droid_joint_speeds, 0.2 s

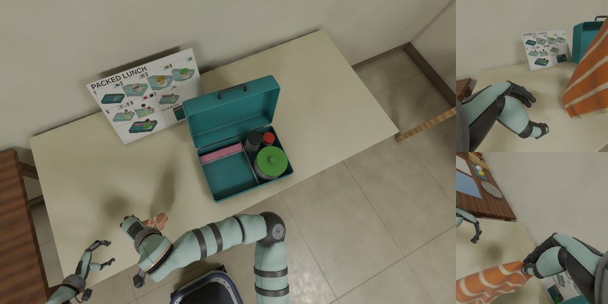R joints 101 52 -51 109 98 -99 84, 541 -36 1095, 16 7 -99, 89 41 17, 0, tips 12 31 105, 17 42 105, 2 39 106. L joints 40 43 -13 119 80 -85 83, 530 126 911, -3 -64 -76, -100 3 0, 44, tips 13 -11 104, 18 -68 105, 3 -67 105. Torso joints 172. Base. Camera 426 -231 1823, 27 -18 -95, -44 -90 5

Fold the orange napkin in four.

[-0.19, -0.03, 0.05, 0.11, -0.15, -0.02, 0.05, 1.00, 0.000, 0.000, 0.000, 0.000, 0.000, 0.000, 0.000, 0.000, 0.000, 0.01, 0.00, 0.00, 0.00, 0.00, 0.00, 0.00, 0.46, 0.000, 0.000, 0.000, 0.000, 0.000, 0.000, 0.000, 0.000, 0.000, -0.002, 0.000, 0.000, 0.00]
